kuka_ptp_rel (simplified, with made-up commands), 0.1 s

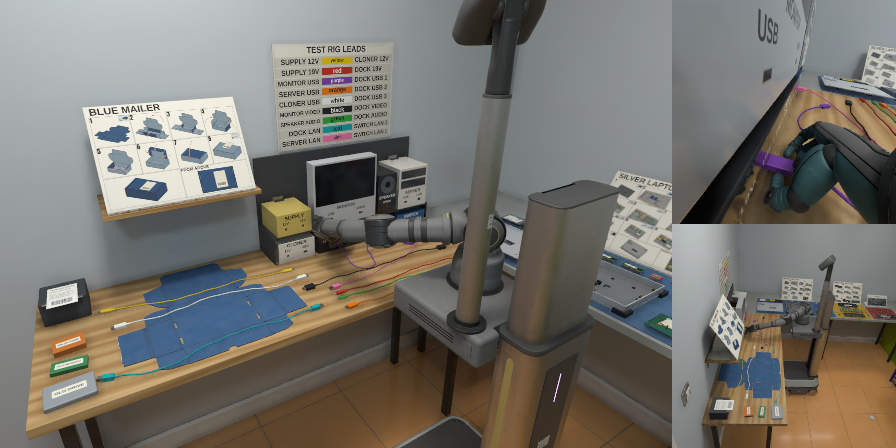R joints -51 96 -71 55 31 53 134, 644 73 18, 57 -9 -81, -16 -99 0, 14, tips 13 20 90, 14 58 92, 5 36 58. Torso joints 579. Base. Camera -619 847 753, 79 -47 -40, -52 -86 -1

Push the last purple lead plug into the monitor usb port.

PTP_REL {A1 -0.18, A2 -0.73, A3 -0.23, A4 0.32, A5 -0.39, A6 0.66, A7 -0.73}
GRIP(14.3)
